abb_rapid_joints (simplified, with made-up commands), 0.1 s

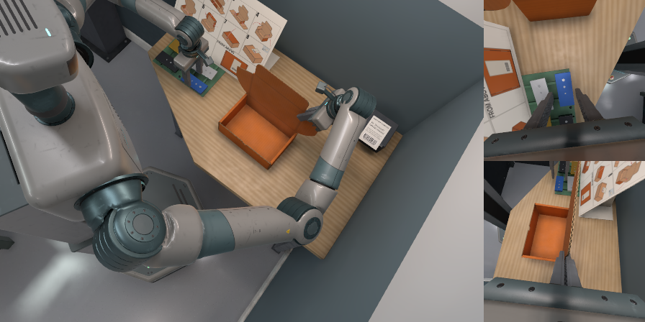R joints 55 18 -46 78 73 -100 -67, 648 -57 1059, -17 38 -91, 92 40 -1, 2. L joints 30 54 -59 124 52 -90 -4, 415 295 920, 0 0 -100, -90 -45 0, 57. Torso joints 916. Base. Camera 180 -358 2099, 20 23 -95, 89 -45 8
T_ROB_R: MoveAbsJ [54.7,17.8,-46.2,78.3,72.6,-100.2,-67.3], v10, fine, tool0;
T_ROB_R: g_MoveTo 2.1;
T_ROB_L: MoveAbsJ [29.7,54.4,-58.6,123.7,52.2,-89.6,-3.7], v10, fine, tool0;
T_ROB_L: g_MoveTo 56.6;
Set_torso [915.7];
Set_base [0.0,0.0,0.0];

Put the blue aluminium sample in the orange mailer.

T_ROB_R: MoveAbsJ [54.7,18.1,-46.1,78.8,72.7,-100.5,-67.1], v20, fine, tool0;
T_ROB_R: g_MoveTo 0.0;
T_ROB_L: MoveAbsJ [29.7,54.5,-58.6,124.3,52.2,-89.8,-3.3], v30, fine, tool0;
